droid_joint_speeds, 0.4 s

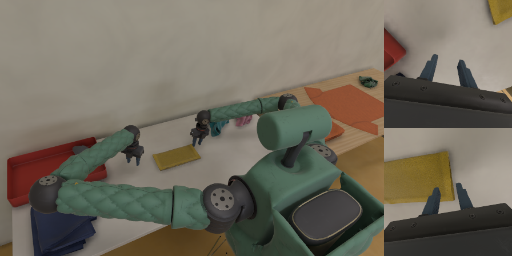R joints 82 39 -99 109 81 -71 69, 711 -71 870, 1 12 -99, 4 -99 -12, 35. L joints 98 64 -112 117 85 -74 7, 673 356 931, 2 0 -100, -72 -70 -1, 43. Torso joints 705. Base. Camera -257 600 1990, 64 -41 -65, -48 -88 9

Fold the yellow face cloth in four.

[-0.01, 0.01, 0.00, 0.00, 0.00, 0.01, 0.03, 0.68, 0.00, 0.00, 0.00, -0.01, 0.02, -0.01, 0.01, 0.61, 0.000, 0.000, 0.000, 0.000]
